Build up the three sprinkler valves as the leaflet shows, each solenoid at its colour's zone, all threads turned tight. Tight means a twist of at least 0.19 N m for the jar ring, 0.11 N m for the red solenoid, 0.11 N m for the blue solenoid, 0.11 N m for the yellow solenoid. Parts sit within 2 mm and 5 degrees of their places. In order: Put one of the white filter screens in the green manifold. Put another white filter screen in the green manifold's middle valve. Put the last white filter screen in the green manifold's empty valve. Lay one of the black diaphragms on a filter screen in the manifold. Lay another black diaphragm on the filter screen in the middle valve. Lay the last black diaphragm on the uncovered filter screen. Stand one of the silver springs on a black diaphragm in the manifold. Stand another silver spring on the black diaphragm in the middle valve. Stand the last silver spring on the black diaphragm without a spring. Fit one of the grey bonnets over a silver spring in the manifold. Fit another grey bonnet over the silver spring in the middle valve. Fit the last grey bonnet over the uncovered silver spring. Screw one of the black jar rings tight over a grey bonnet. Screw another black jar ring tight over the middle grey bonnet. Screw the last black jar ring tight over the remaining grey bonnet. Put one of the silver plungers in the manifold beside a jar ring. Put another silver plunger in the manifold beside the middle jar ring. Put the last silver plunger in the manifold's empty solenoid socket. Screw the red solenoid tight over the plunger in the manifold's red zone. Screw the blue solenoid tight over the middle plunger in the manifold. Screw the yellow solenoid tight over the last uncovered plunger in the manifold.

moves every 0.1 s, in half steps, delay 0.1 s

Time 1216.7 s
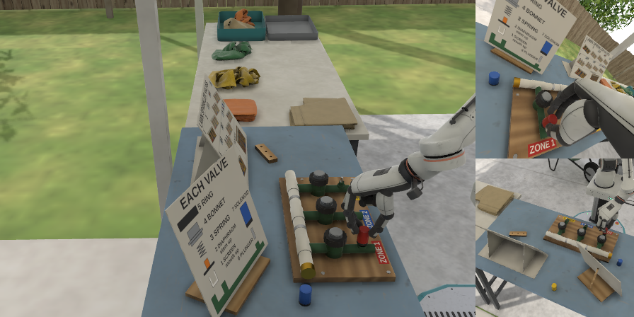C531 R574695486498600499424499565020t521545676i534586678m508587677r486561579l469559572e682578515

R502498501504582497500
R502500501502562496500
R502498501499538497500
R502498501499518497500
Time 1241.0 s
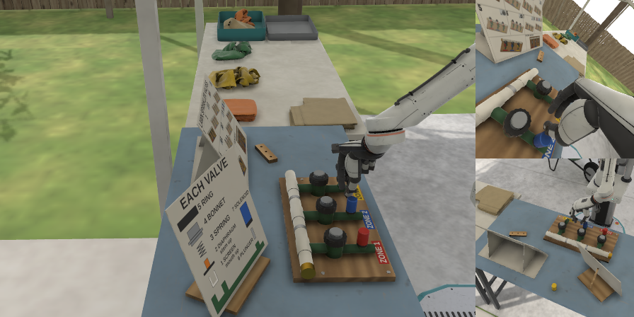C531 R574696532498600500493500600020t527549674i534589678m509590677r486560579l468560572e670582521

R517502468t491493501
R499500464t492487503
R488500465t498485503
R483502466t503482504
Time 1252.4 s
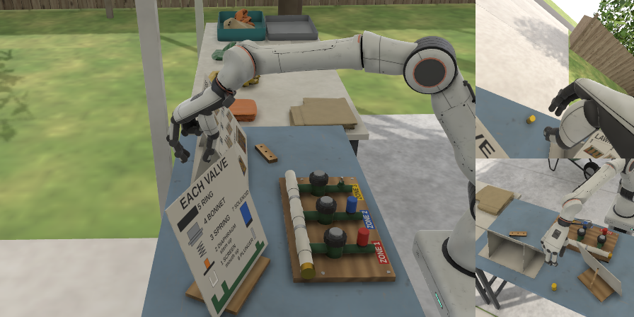C531 R465661523500600501401500515038t521537676i534596678m509596678r486557593l470555585e596588487

R471528500496448503500
R470538499497444501500
R470548499497442501500
R472566498496446503500
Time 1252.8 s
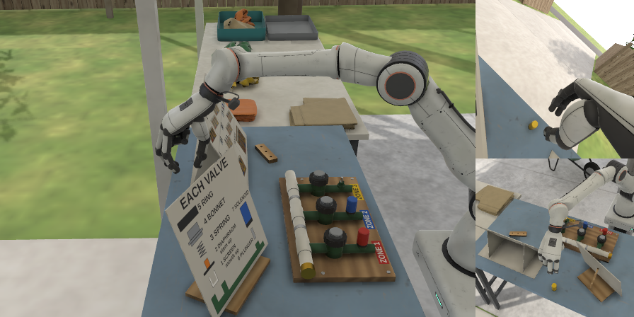C531 R458669523500600502403501475038t521537676i534596678m509596678r486557593l470555585e585598494

R474582499496452503500
R483594499497466501500
R491594500497480501500
R498580499497490501500
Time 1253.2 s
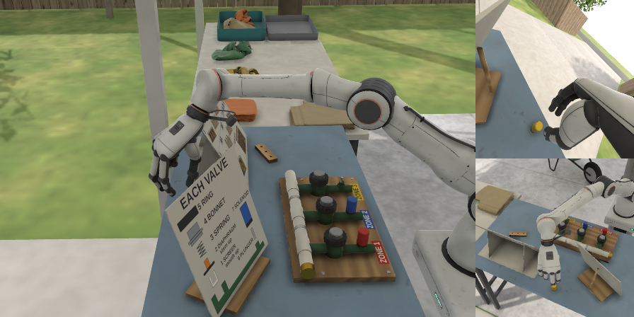C531 R453687523500600501416501446038t521537676i534596678m509596678r486557593l470555585e573617502

R500564500
R501544498
R501528498500500500500
R501512498
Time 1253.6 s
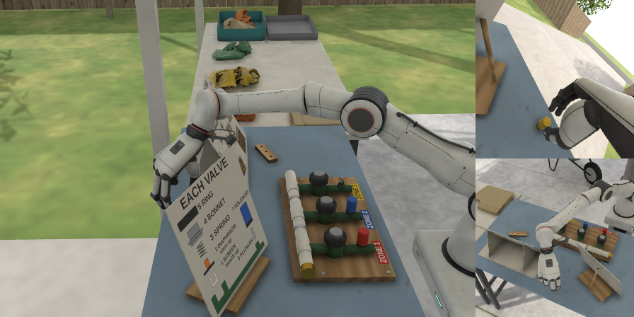C531 R452700523500600500417500444038t521537676i534596678m509596678r486557593l470555585e570623504

hold
R503498499
hold
R503500499
R503508499
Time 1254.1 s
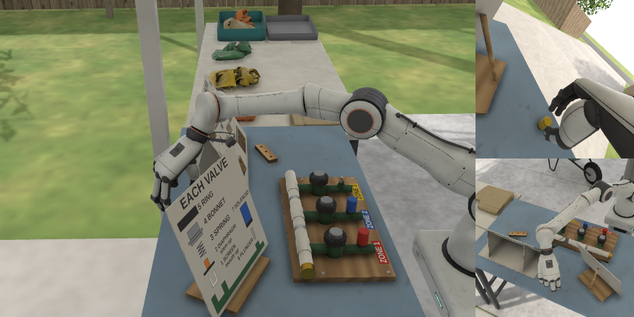C531 R452702523500600500417500444038t521537676i534596678m509596678r486557593l470555585e570623504

R504520497
R503526499
R503522499
R503516499
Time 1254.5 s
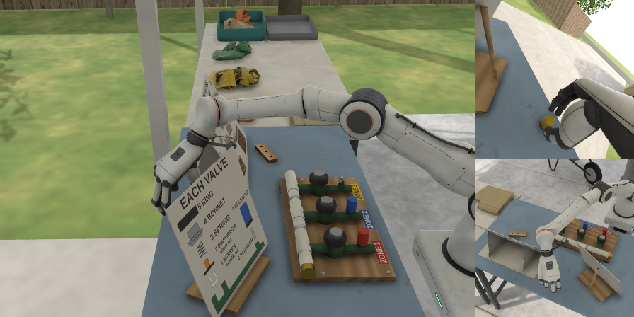C531 R452705523500600500417500443038t521537676i534596678m509596678r486557593l470555585e570624504

R501512498
hold
hold
R503496499501500503500
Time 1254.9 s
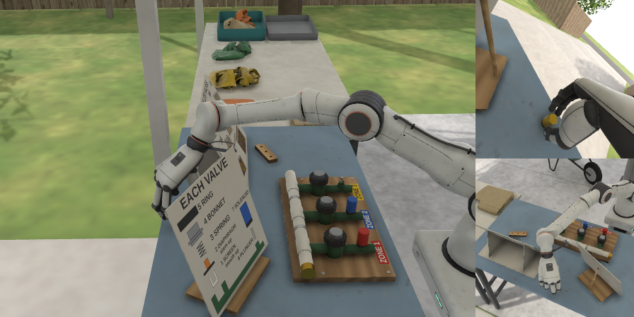C531 R452709523500600500418500443038t521537676i534596678m509596678r486557593l470555585e569625504

hold
hold
Rt500503500i500498500m500497500
Rt500505500i500495500m500495500
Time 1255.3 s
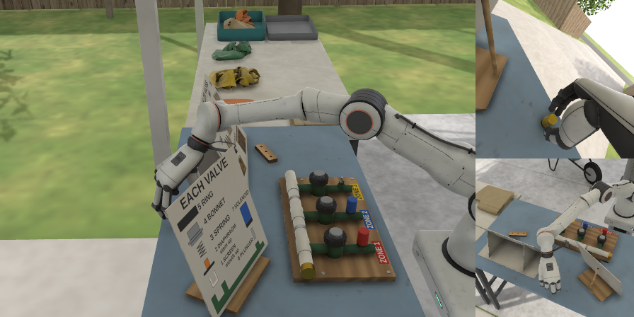C531 R452708523499600501418500443038t521537676i534596678m509596678r486557593l470555585e570624504

Rm500495500
Rt500504500i500495500m500495500
Rt500504500i500495500m500495500
Ri500495500m500495500
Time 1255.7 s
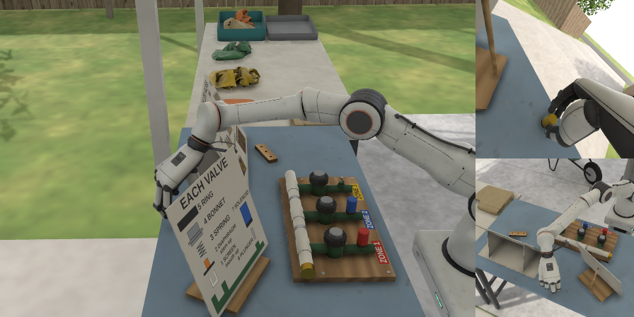C531 R452708523499600501418500443026t522542676i534590678m509590678r486557593l470555585e570624504

Rt500504500i500495500m500494500
Rt500502499i500499499m500499499
Rt500507498i499498499m500498498r500501498l500500498
Rt501512496i499496498m499496497r500500496l501500496
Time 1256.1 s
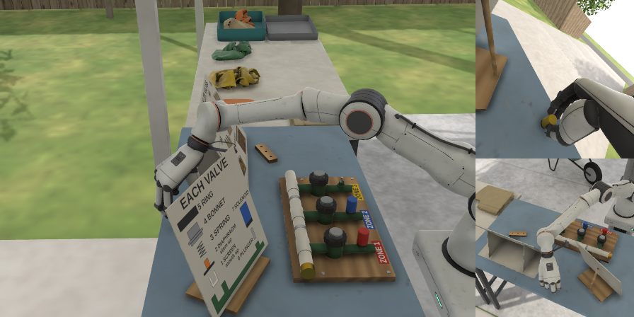C531 R452708523499600501418500443023t522543677i534587678m509587678r486557593l470555585e570624504

Rt501512497m499494498r500500496
Ri499494498r500500496l501501496
Rr499500496l501501496
Rr499500496
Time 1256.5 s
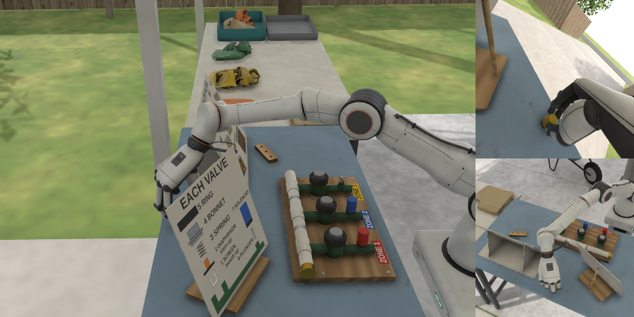C531 R452709523499600501418500443021t522545676i533587678m508587678r486557588l470556580e570624504

Rr500501496l500501497
Rr500501496l500501497
hold
R503490499r499501497l500501497
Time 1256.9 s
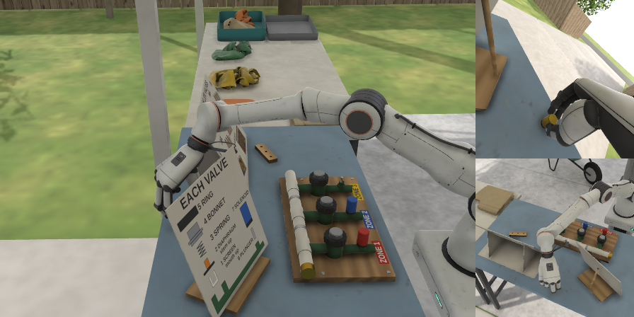C531 R452709523499600501418500443021t522545676i533587678m508586678r486558583l470557576e570624504

R503474499
R508452502500502500500
R516432503501506498500t500511497r500502498l500501498
R533424509501512498500
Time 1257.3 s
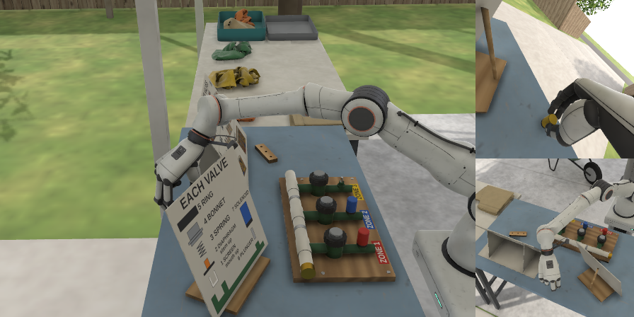C531 R453702523499600501417500445021t522545676i533587678m508586678r486558581l469558573e571622503

R553430514501520498500
R574446522501528498500r500502499
R587458526502534496500
R595470527503538495500
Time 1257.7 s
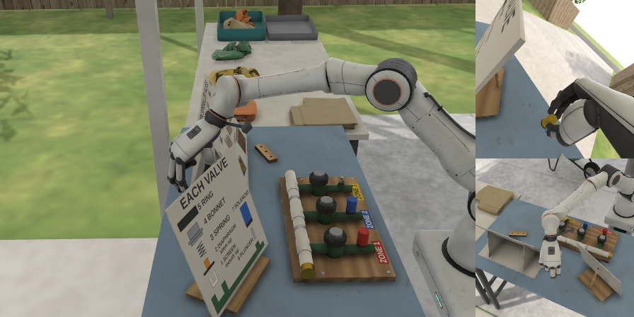C531 R463690526500600501410500457020t521545676i533587678m508586678r486560579l469559572e582604500

R595476527501538494500
R599482529501538494500
R597486528503538495500
R597488528503538495500
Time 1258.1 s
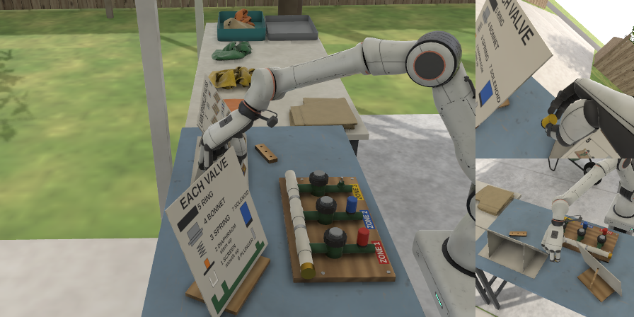C531 R487684533503600501401503488020t521545676i533587677m508586678r486561579l469559572e600588494

R599488529501538494500
R598488531501540494500
R596490530501538494500
R598490531499538493500
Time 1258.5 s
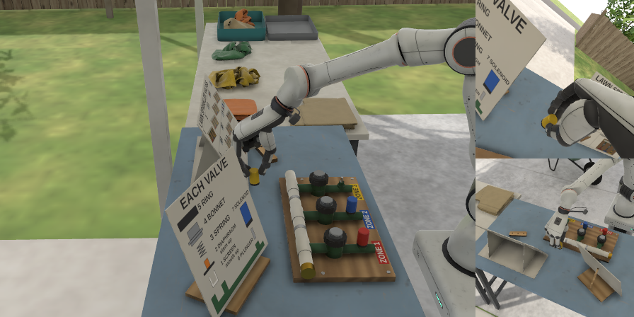C531 R508682539504600499402504518020t521545676i533587677m508586678r486561579l469559572e616579487

R598490531499538493500
R598490531499540493500
R598492531499540493500
R597492533500538491500
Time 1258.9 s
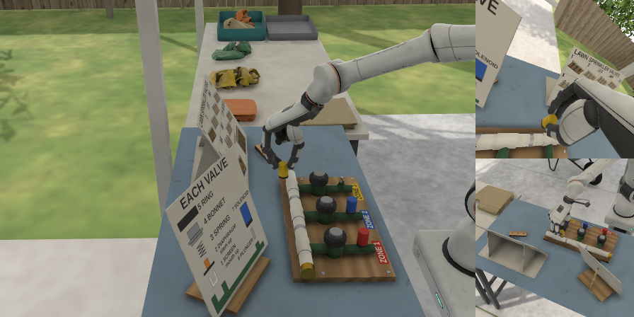C531 R529680545506600495412507546020t521545676i533587677m508586678r486561579l469559572e630574480

R596492532500538491500
R596492532499538493500
R599494533499538493500
R596498532499538493500
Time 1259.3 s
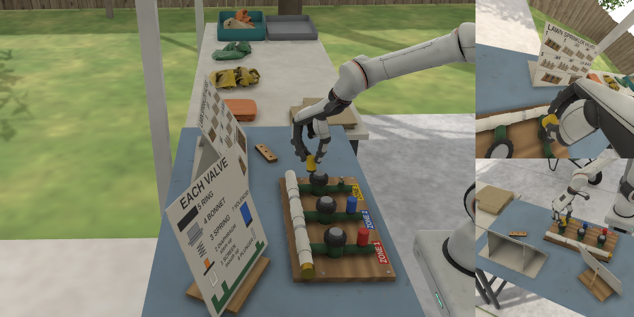C531 R550679552506599492429510570020t521545676i533587677m508587678r486561579l469559572e641573472

R590504529499536493500
R578514526498530495500
R562526523498524495500
R543538516500518496500
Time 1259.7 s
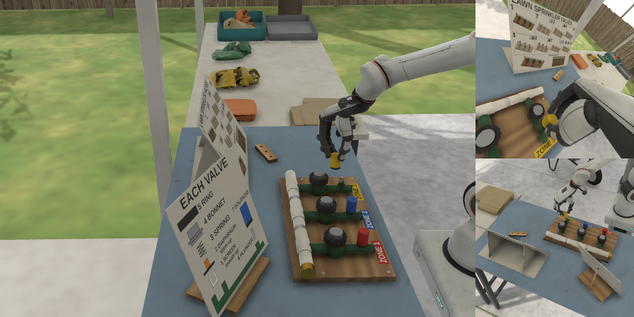C531 R569681557505599488448513585020t521545676i533587677m508587678r486561579l469559572e646573466

R523548508
R509546504502504496500
R501534503
R500520500501500498500
